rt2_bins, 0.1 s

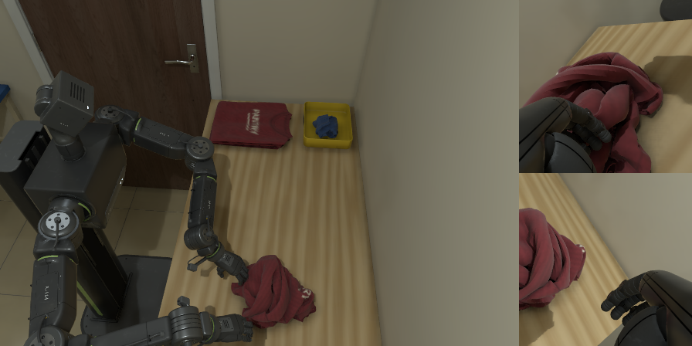R 534 -392 222, 0 0 -100, 91 42 0, 61, tips 13 2 104, 18 76 105, 4 76 105, -11 77 102, -23 78 91. L 502 -170 71, 0 0 -100, -96 27 0, 51, tips 12 -7 104, 18 -71 105, 3 -72 106, -11 -72 102, -23 -74 92. Base. Camera 628 -743 1265, -4 65 -76, 100 7 1

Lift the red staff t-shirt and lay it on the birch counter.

0 128 128 128 128 128 128 62 128 128 128 128 128 128 128 128 128 128 128 128 128 128 128 129 127 122 126 125 128 94 128 128 128 128 128 128 128 128 128 128 128 128 128 128 128 128 128 128
